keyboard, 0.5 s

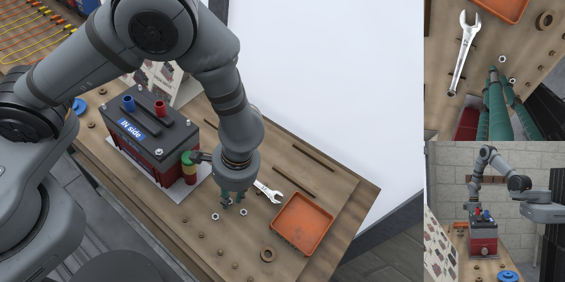R 63 672 303, 1 100 0, 43 -1 -90, 29. Base. Camera 1560, 2 81 59, 100 -2 0

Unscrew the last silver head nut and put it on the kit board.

> a29 r88 w8 e35
